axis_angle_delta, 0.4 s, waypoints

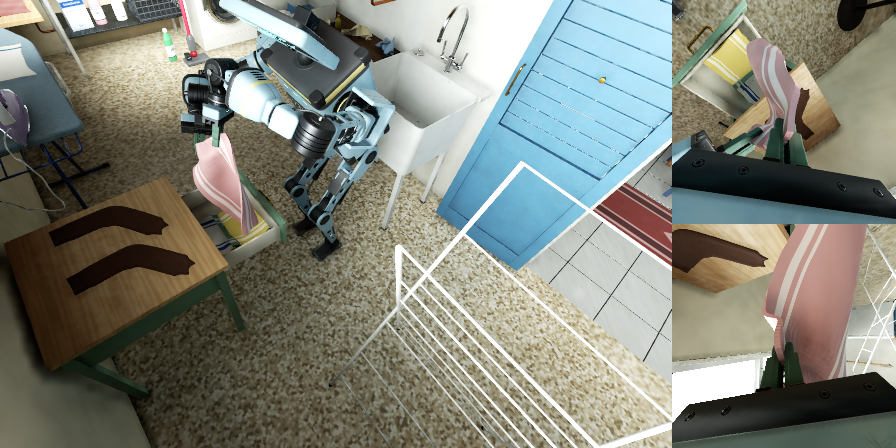R 562 17 1020, 46 78 -43, -89 40 -23, 4. L 522 90 1098, 33 11 -94, 73 60 33, 4. Base. Camera 787 897 1806, -43 -41 -81, -78 62 10

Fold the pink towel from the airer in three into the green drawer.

right position: -2.5 -1.6 1.8; rotation: -0.97 0.10 0.22 14.6; gripper: 0.6
left position: -1.2 0.1 -0.7; rotation: -0.25 -0.06 -0.97 12.9; gripper: 0.3
base: 0.0 0.0 0.0
